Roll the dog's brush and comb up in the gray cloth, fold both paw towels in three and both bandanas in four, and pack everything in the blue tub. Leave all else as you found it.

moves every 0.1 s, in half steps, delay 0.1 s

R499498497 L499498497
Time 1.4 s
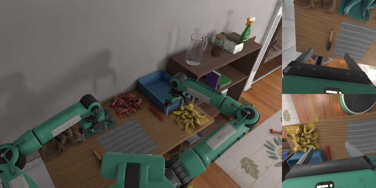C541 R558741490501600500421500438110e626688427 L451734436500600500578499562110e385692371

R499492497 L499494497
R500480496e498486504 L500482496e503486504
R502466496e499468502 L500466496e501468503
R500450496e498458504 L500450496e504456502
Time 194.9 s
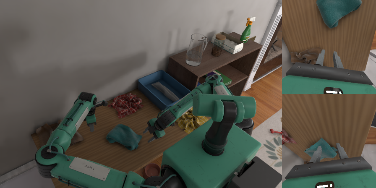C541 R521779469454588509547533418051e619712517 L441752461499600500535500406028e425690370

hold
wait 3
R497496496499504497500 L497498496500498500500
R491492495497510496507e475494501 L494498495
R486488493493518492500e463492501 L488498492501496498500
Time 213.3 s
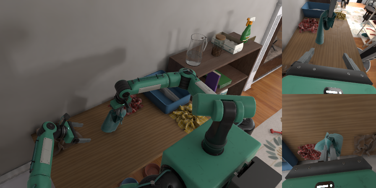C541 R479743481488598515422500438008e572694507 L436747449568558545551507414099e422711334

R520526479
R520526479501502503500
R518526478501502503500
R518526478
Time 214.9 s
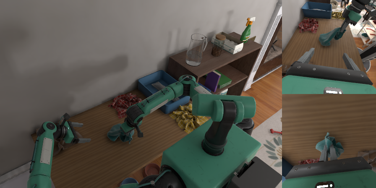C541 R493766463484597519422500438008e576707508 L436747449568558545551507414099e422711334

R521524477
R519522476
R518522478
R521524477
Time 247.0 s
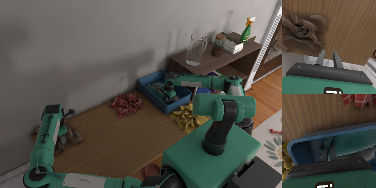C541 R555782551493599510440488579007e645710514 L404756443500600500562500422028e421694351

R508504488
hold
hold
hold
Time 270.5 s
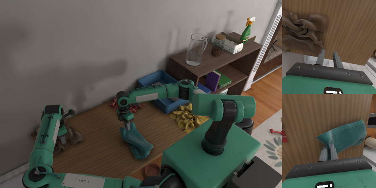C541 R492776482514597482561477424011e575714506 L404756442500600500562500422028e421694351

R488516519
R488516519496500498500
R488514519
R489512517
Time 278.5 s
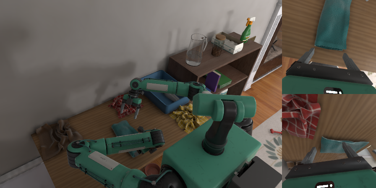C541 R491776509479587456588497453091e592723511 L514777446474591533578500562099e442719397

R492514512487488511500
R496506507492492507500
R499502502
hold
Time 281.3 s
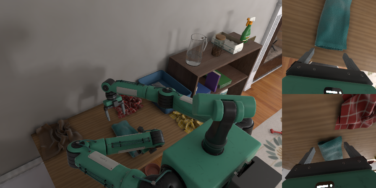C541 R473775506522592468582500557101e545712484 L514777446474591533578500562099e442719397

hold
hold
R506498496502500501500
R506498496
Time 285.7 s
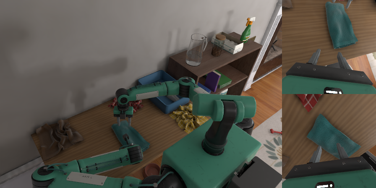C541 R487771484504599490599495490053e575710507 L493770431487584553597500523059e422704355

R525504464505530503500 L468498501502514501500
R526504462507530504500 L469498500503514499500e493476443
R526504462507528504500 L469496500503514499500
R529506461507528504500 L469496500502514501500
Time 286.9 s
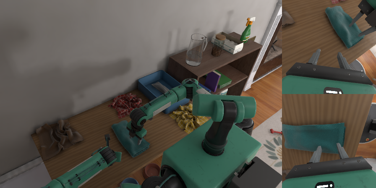C541 R504777459495600507572509431053e582715509 L471770430505582558600501491059e422694324

R525526468502518505500 L482498500502512501500
R515514483501510503500 L493496501502506501500
R508506493
hold
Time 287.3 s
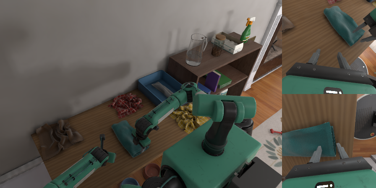C541 R509783452492599510562512422053e582720508 L467769430511581558598501481059e423692320

hold
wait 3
R504500502 L504500500
hold
hold
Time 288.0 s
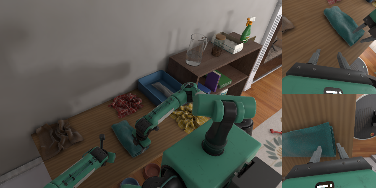C541 R509783452493599510562512422053e582720508 L467769430511580558598501480059e423692320

hold
R503504499
R501510498
R501512498
R503512499
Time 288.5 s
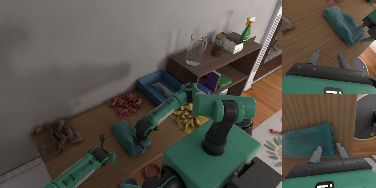C541 R509785452493599510562512422053e582721508 L467770430511580558598501480059e423692320

R503512499 L503498499500502500500
R503512499
R501508498
hold
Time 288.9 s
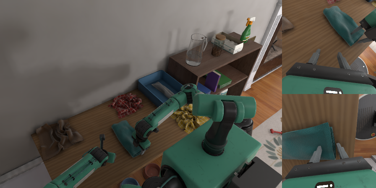C541 R509787452493599510562512422053e582723507 L467770430512580558598500480059e423692320

hold
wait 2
R503500499
R502504501
R502504501
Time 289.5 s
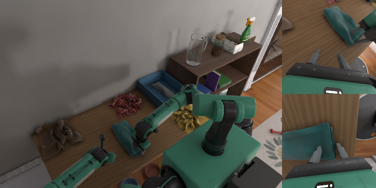C541 R509788452493599510562512422053e582723507 L467770430512580558598500480059e423692320

R502504501
R503504499
hold
hold
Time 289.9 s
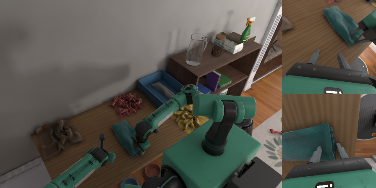C541 R509789452493599510562512422053e582724507 L467770430512580558598500480059e423692320

R502502501500500500496
R501502503
R500502504500500500495
R500502504
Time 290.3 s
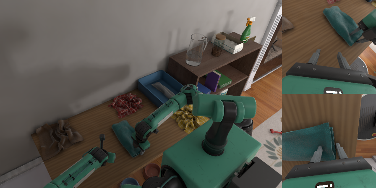C541 R509789453492599510562513422044e582724507 L467770430512580558598500480059e423692320

R500504504498500499495
R500502504
R501502503500500500496
R500504504
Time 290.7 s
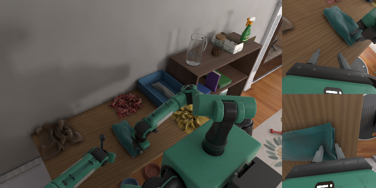C541 R508789454492599510562513422035e582724507 L467770430512580558598500480059e423692320

R500504504500500500496
R500502504
R500502504498500499496
R500504504
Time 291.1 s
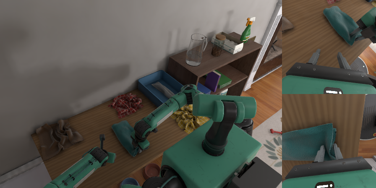C541 R507789454492599510562513422027e582723507 L467770430512580558598500480059e423692320

R500504504498500499496
hold
R500504504500500500495
R498504504
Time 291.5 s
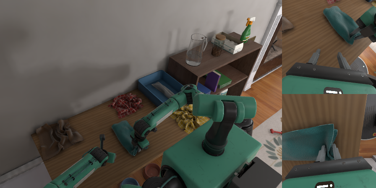C541 R507789455492599510562512422024e583723507 L467770430512580558598500480059e423692320

R498504504500500500495
R499502506
R500504504500500500495
R500504504
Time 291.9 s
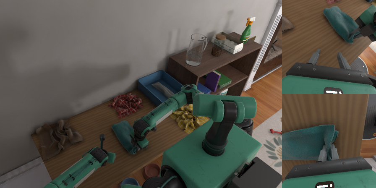C541 R506789456492599510562513422013e582723507 L467770430512580558598500480059e423692320

R501504503498500499496
R500504504
R500504504
R500504504
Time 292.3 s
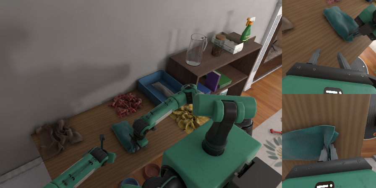C541 R506789457492599509562512422011e583723507 L467770430512580558598500480059e423692320

R500504504500500500495
hold
R502502501500500500495
R502504501500502500495
hold
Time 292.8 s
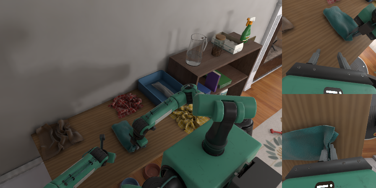C541 R505789457492599509562512422009e583723507 L467769430512580558598500480059e423692320

R502504501500500500500
hold
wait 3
R501490503502500501500
R500478504504500502500
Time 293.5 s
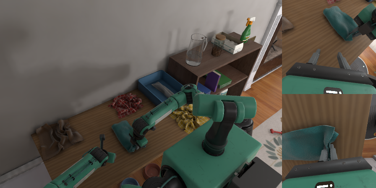C541 R505789457492599510561512422009e582723507 L467769430512580558598500480059e423692320

R496460507504500505500
R495444509506500505500
R494436512508500506500
R493438514508500506500
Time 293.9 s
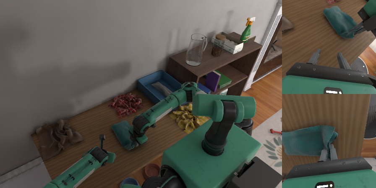C541 R504781459490599513561517423009e582719508 L467770430512581558598500480059e423692320

R492440516509500505500
R489440517509500505500
R487440520508500506500
R486440522506500505500
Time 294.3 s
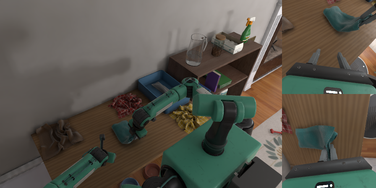C541 R502768462486597518560523424009e581712510 L467770430512580558598500480059e423692320

R485442524506500505500e496462503
R485442526508500506500e498462504
R485442526510500507500e500462504
R485444526508500506500
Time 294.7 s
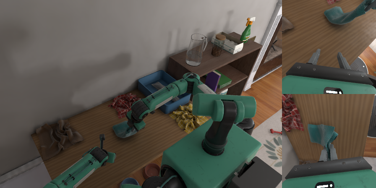C541 R498756467482596522559528425009e581704511 L467769430512580558598500480059e423692320

R485442526508500506500
R484442528506500505500
R484444528506500505500
R485444528506500505500
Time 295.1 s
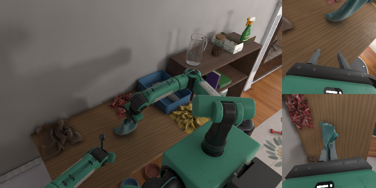C541 R494745473479594527558534426009e581697511 L467769430512580558598500480059e423693320

R485444528507500504500
R487444529507500504500
R487446529504500505500
R486446531504500505500
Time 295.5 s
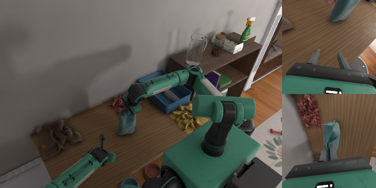C541 R490733479477592530558538428009e581691511 L467770430512580558598500480059e423693320

R485448533504500505500
R486448531506500505500e499470497
R492460525
R496474516
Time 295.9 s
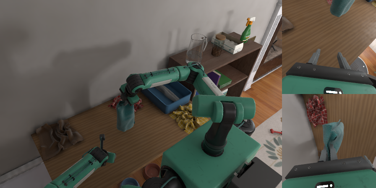C541 R487724485475591532557540428009e581685510 L467770430512581558598500480059e423692320

R501488507504500502500
hold
R503498499
hold
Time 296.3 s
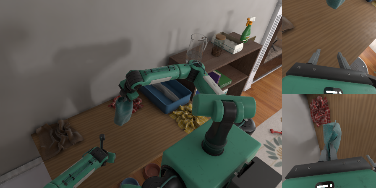C541 R485719488474590534556543429009e581683510 L467770430512581558598500480059e423692320

hold
hold
hold
hold
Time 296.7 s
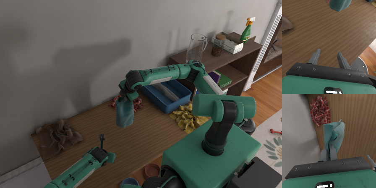C541 R485719488474590534556543429009e581683510 L467770430512580558598500480059e423692320

hold
L508494511504498500504
L514488521513498497513
L520482535521498495500
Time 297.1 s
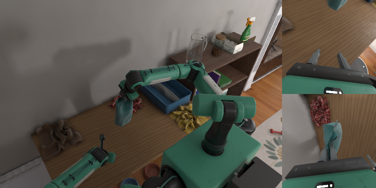C541 R485719488474590534556543429009e581683510 L467769430512580558598500480060e423692320

L523476543526498493508
L526474549530498495500
L528472550532498494508
L528472550532500494500
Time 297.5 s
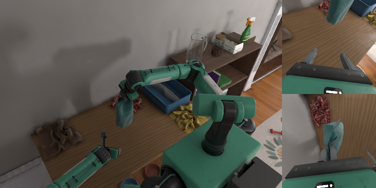C541 R485719488474590534556543429009e581683510 L471765440513568572598500482080e422698323

L526472549530498493511
L526472549530498493500
L525472547530498493500
L520478535525498495500
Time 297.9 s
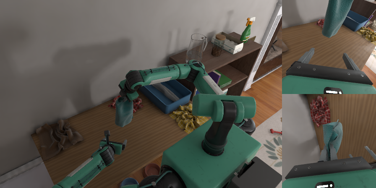C541 R485719488474590534556543429009e581683510 L476760451515550586598500483099e423709326

L514484521515498497500e505532512
L507490508507500499500
hold
hold
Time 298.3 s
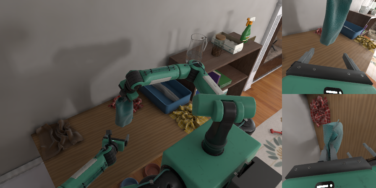C541 R485719488474590534556543429009e581683510 L478756456515538591599500484099e424717328

hold
hold
hold
hold
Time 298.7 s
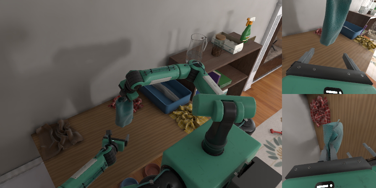C541 R485719488474590534556543429009e581683510 L478756456515538591599500483099e424717328

hold
hold
hold
hold
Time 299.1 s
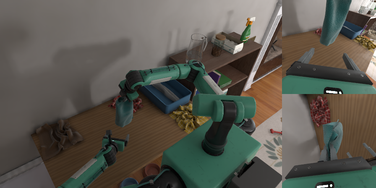C541 R485719488474590534556543429009e581683510 L478756456515538591599500483099e424717328

hold
hold
hold
hold
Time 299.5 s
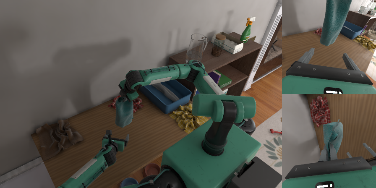C541 R485719488474590534556543429009e581683510 L478756456515538591599500483099e424717328

hold
hold
hold
hold
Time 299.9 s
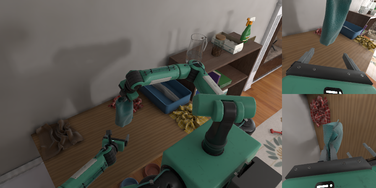C541 R485719488474590534556543429009e581683510 L478756456515538591599500483099e424717328

hold
R508492511
R515484523
R525476542
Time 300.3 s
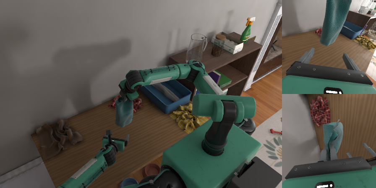C541 R485719488474590534556543429009e582683510 L478756456515538591599500483099e424717328

R532472552
R534470560
R534470560500500500500
R534470560
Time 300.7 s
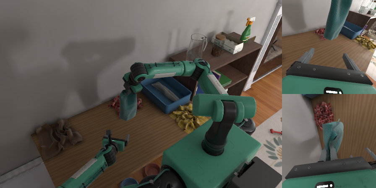C541 R490715497474591533556543429009e590682513 L478756456515538591599500483099e424717328

R534472560
R533476562e539490507
R532480561
R532484561
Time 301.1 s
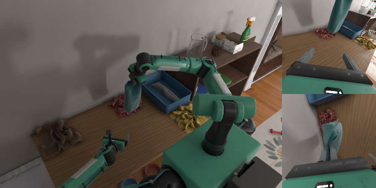C541 R496709510474591533557542429009e599681515 L478756456515538591599500483099e424717328

R533488562
R533490562
R534492565
R534494565501502503500
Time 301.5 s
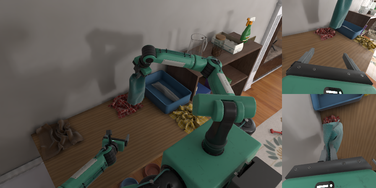C541 R504706526474591533557542429009e607681516 L478756456515538591599500483099e424717328

R535494567
R534494569
R534494569e524502501
R534494569e522498500
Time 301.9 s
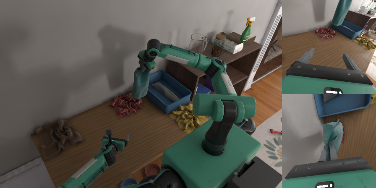C541 R510705540474591532556542428009e613683517 L479756456515538591599500483099e424717328

R533494567
R533496567
R531496566502502501500
R531496563
